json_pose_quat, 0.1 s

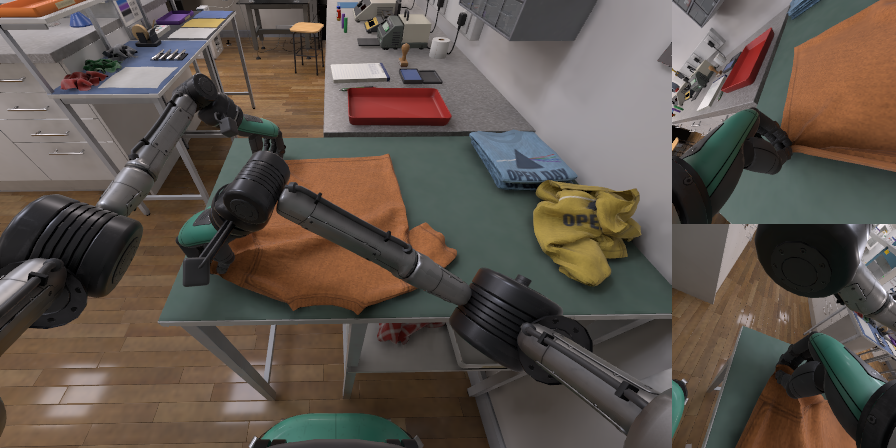R 361 193 940, 1 3 -100, 29 96 3, 0, tips 17 44 122, 21 59 126, 3 55 125, -12 52 122, -28 53 109. L 676 159 916, 2 -3 -100, -57 82 -3, 0, tips 16 -44 122, 20 -58 126, 4 -54 124, -12 -52 122, -28 -53 110. Base. Head 0 44. Camera 120 0 1327, 65 0 -76, 0 -100 0
{"right": {"position": [0.361, 0.193, 0.940], "rotation": [0.003, 0.146, 0.989, 0.014], "gripper": 0.000, "thumb": [0.017, 0.044, 0.122], "index": [0.021, 0.059, 0.126], "middle": [0.003, 0.055, 0.125], "ring": [-0.012, 0.052, 0.122], "little": [-0.028, 0.053, 0.109]}, "left": {"position": [0.676, 0.159, 0.916], "rotation": [0.004, -0.297, 0.955, -0.017], "gripper": 0.000, "thumb": [0.016, -0.044, 0.122], "index": [0.020, -0.058, 0.126], "middle": [0.004, -0.054, 0.124], "ring": [-0.012, -0.052, 0.122], "little": [-0.028, -0.053, 0.110]}, "base": [0.000, 0.000, 0.000], "head": [-0.001, 0.767]}

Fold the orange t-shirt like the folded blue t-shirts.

{"right": {"position": [0.361, 0.192, 0.941], "thumb": [0.019, 0.066, 0.110], "index": [0.020, 0.041, 0.118], "middle": [0.005, 0.048, 0.122]}, "left": {"position": [0.677, 0.159, 0.915], "rotation": [0.004, -0.298, 0.955, -0.016], "thumb": [0.019, -0.067, 0.111], "index": [0.020, -0.040, 0.118], "middle": [0.005, -0.049, 0.122], "ring": [-0.012, -0.051, 0.122]}}
